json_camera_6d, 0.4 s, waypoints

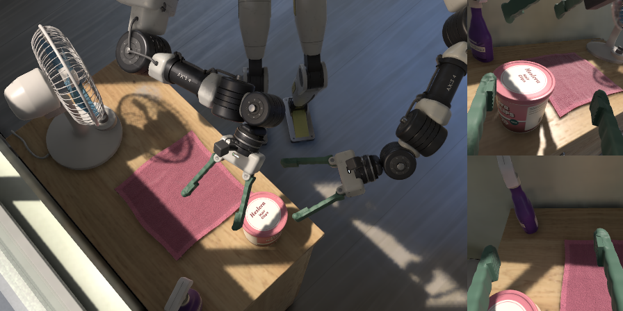R -48 117 1255, -44 85 27, -82 -51 27, 124. L 137 80 1327, -94 28 21, -16 -89 43, 124. Camera 1379, -3 -43 -90
{"right": {"position": [-0.048, 0.117, 1.255], "rotation": [-0.372, 0.099, -0.923, -0.816, -0.510, 0.274], "gripper": 0.124}, "left": {"position": [0.137, 0.080, 1.327], "rotation": [-0.303, -0.372, -0.877, -0.164, -0.887, 0.432], "gripper": 0.124}}

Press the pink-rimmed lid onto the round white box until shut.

{"right": {"position": [-0.048, 0.117, 1.256], "rotation": [-0.372, 0.098, -0.923, -0.814, -0.512, 0.274], "gripper": 0.124}, "left": {"position": [0.138, 0.077, 1.326], "rotation": [-0.302, -0.371, -0.878, -0.162, -0.888, 0.431], "gripper": 0.124}}
